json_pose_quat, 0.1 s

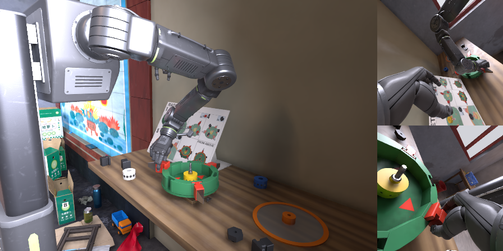R 302 -86 75, -10 15 -98, -90 -44 3, 13, tips 13 20 104, 13 53 105, 6 38 53, -9 36 47, -18 35 42. L 470 98 399, 0 0 -100, -17 99 0, 33, tips 12 -7 104, 12 -70 105, 5 -36 62, -8 -34 55, -18 -33 50. Base. Camera -192 -699 407, 71 67 -21, 69 -72 2
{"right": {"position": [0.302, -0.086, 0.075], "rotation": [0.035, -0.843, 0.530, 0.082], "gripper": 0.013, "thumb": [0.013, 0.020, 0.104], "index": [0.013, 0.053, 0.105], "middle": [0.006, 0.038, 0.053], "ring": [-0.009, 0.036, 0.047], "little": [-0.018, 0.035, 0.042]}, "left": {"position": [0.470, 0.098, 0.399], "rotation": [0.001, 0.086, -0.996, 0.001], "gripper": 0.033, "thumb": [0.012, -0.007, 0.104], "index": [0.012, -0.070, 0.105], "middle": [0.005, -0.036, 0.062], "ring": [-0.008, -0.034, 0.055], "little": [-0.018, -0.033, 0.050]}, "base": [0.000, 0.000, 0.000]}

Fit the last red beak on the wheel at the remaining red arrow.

{"right": {"position": [0.301, -0.086, 0.059], "rotation": [0.032, -0.844, 0.530, 0.073], "gripper": 0.000, "thumb": [0.014, 0.037, 0.099], "index": [0.016, 0.037, 0.099], "ring": [-0.009, 0.036, 0.046]}, "left": {"thumb": [0.012, -0.008, 0.104], "index": [0.012, -0.069, 0.105], "middle": [0.005, -0.037, 0.061]}}
